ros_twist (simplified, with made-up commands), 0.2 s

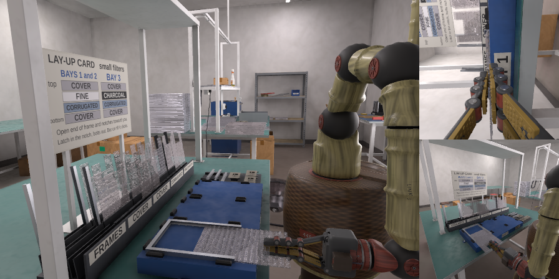R 518 93 793, 61 -79 0, 0 0 -100, 1. Base. Camera 1003 461 1152, -63 -76 -17, -77 64 -2

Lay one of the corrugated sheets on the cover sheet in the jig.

twist: {linear: {x: 0.020, y: -0.032, z: -0.001}, angular: {x: 0.00, y: 0.00, z: 0.00}}
gripper: {position: 0.000}
cmd_vel: {linear: {x: 0.000, y: 0.000}, angular: {z: 0.00}}
